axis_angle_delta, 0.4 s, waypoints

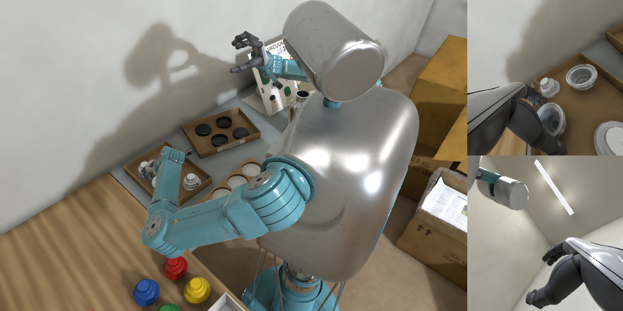R 373 -125 1341, 30 95 6, -18 0 98, 68, tips 15 5 125, 21 88 126, 4 88 125. L 552 102 903, 1 -10 -99, -100 -8 0, 83, tips 15 2 125, 21 -96 125, 4 -96 125. Base. Camera -115 601 1796, 41 -59 -70, -83 -56 -1

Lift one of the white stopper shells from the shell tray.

right position: 0.0 0.0 -0.1; rotation: 0.13 0.99 0.08 1.3; gripper: 6.8; thumb: 0.0 0.0 0.0; index: 0.0 0.0 0.0; middle: 0.0 0.0 0.0
left position: 0.0 0.0 0.0; gripper: 7.5; thumb: 0.0 -0.4 0.0; index: 0.0 0.6 0.0; middle: 0.0 0.5 0.0
base: 0.0 0.0 0.0
